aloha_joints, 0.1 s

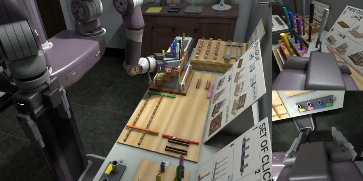R joints 39 2 13 136 0 29 -39, 251 -342 1094, 0 0 -100, 0 -100 0, 94. L joints -10 30 85 74 53 -85 8, 415 307 962, 71 68 -18, 70 -72 1, 19. Torso joints 813. Base. Camera 612 -634 1459, -33 76 -56, 93 35 -8
[-0.171, 0.525, 1.482, 1.297, 0.920, -1.490, 0.144, 0.20, 0.677, 0.043, 0.229, 2.366, -0.001, 0.503, -0.677, 1.00, 0.813, 0.000, 0.000, 0.000]

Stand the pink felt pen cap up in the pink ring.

[-0.171, 0.525, 1.482, 1.297, 0.921, -1.490, 0.144, 0.20, 0.677, 0.043, 0.230, 2.366, -0.001, 0.503, -0.677, 1.00, 0.813, 0.000, 0.000, 0.000]
